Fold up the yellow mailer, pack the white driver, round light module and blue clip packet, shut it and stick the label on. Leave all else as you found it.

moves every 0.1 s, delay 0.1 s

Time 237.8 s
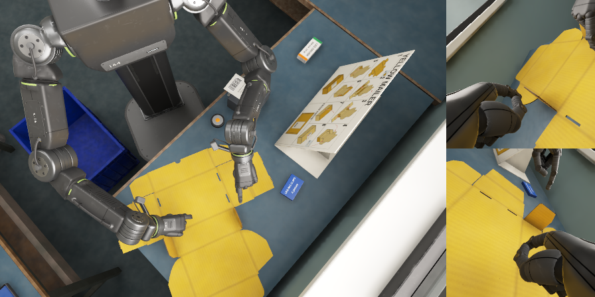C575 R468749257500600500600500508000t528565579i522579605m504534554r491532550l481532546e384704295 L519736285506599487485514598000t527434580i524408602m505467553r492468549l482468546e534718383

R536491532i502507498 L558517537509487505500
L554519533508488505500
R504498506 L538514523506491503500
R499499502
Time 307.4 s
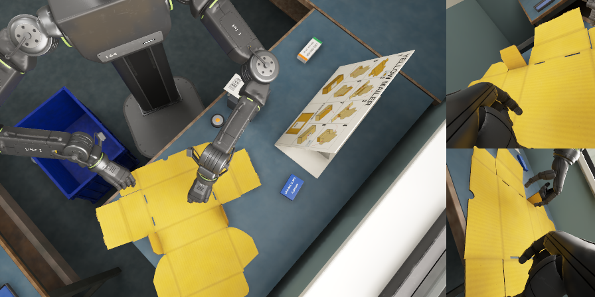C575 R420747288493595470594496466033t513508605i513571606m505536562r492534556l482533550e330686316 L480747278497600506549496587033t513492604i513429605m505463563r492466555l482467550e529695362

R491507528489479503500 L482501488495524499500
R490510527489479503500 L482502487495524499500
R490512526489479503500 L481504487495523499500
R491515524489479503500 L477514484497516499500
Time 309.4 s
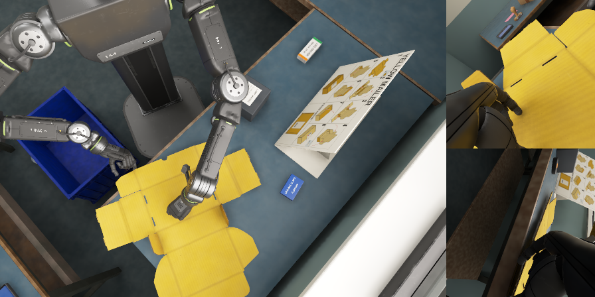C575 R418758298512567427598505521031t513508605i514567605m505536562r492534556l482533550e324691325 L466758267500600500579500562034t512492604i512429605m505463563r492466555l482467550e507700349

R518480498520505504500i497506500
R515485499516504503500i497507500 Lt501498501i501500501
Ri497509500 Lt502498500
R505496500i497509499 Lt503498500
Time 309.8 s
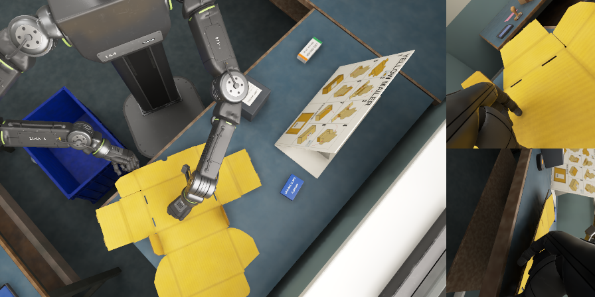C575 R422753298506581441598505518031t513508605i513566605m505536562r492534556l482533550e328688319 L466758267500600500579500562033t511492605i512430606m505463563r492466555l482467550e507700349

Ri497510499
Ri497510499
Lt504498500i502499500
Ri497508499
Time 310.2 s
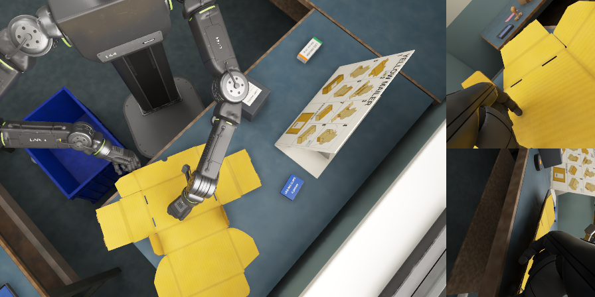C575 R422752298506581442598506518033t513508605i512570605m505536562r492534556l482533550e328687318 L466758267500600499579500562033t511492605i512430606m505463563r492466555l482467550e507700349

R506496498501502500500
R512492496504503501500 Li502499500
R519488494509505501500 Lt504498500
R524485492513506502500i498507500
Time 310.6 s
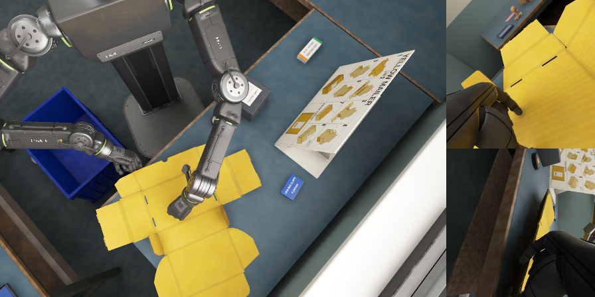C575 R424751297504583444599506516033t513508604i512571605m505536562r492534556l482533550e329688318 L466758267500600499579500562033t513492604i512429605m505463563r492466555l482467550e507700349

R527484491517508502500 Li502500500
R529484489520509503500i499505500 Lt503499500
R529485486522509502500i499502499
R530486482522510502500
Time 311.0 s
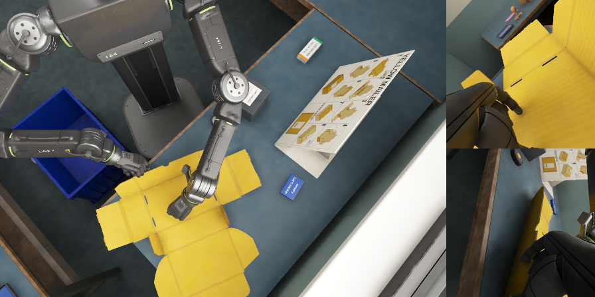C575 R432747295498592461599506509035t513508604i512574606m505536562r492534556l482533550e337687311 L466758267500600500579500562033t513492604i513429605m505463563r492466555l482467550e507700349

R529490477522509501500i499501499 Li501501500
R529494473522506501500
R527500470520504503500i499503500
R524504470516503507500i499504500e541497482
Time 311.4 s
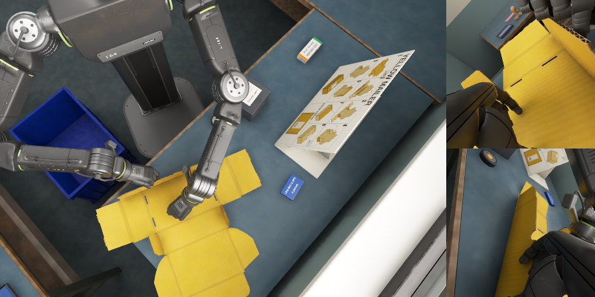C575 R441745288493599487600507502033t513508604i513570605m505536562r492534556l482533550e347686303 L466758267500600500579500562033t513492604i513429605m505463563r492466555l482467550e507700349

R520507475511503509500
R515507481505502509500 Lt502499501
R509506488502501507500i499507500 Li500501501
hold
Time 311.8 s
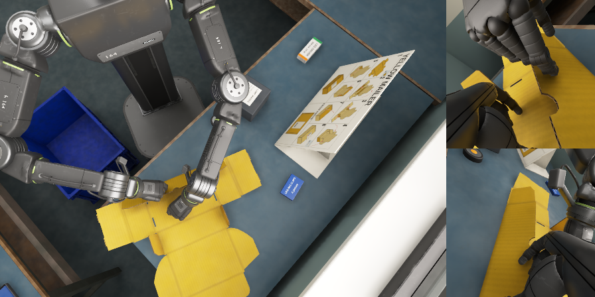C575 R447747280484599500599516501032t513508604i513569605m505536562r492534556l482533550e360686298 L466758267500600500579500562033t513492604i513429605m505463563r492466555l482467550e507700349

hold
R501502498i497508499
R498499503499501497500i497509499 Li501502500
R493492512499501491500
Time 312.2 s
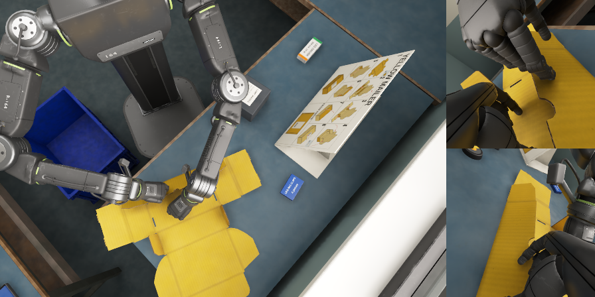C575 R447747280482598500598518502032t513508605i514568605m505536562r492534556l482533550e363686297 L466758267500600500579500562033t512491605i512429606m505463563r492466555l482467550e507700349

R487488525500500488500i497510499
R482488537 Lt503499500
R473494542501498495500i499504500
R461501540501495497500i500501500 Lt502499499i500501500
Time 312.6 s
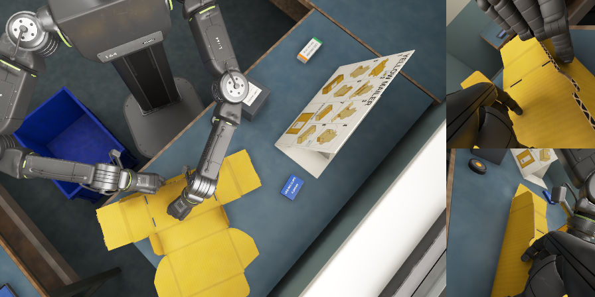C575 R443744288493600499600507502036t513508605i511577605m505536562r492534556l482533550e353685300 L466758267500600500579500561033t513492605i513430605m505463563r492466555l482467550e507700349

R448505529502492497500i500498500
R438506515503490498500i501495501
R434505500503489498500i502494501
R434503488503488498500
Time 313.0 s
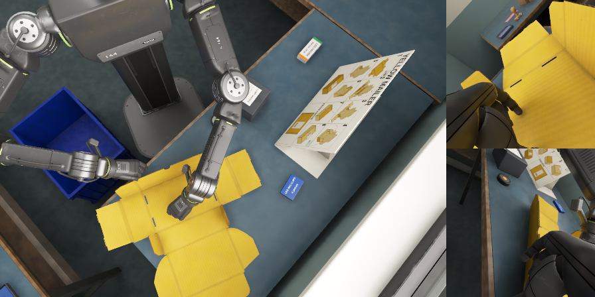C575 R426745297496600500599504511035t513508604i511575605m505536562r492534556l482533550e338683309 L466758267500600499579501561033t513492604i513429605m505463563r492466555l482467550e507700349

R435501480502488498500
R436500476502489498500
R447500479502491498500
R467500486 Lt501499501
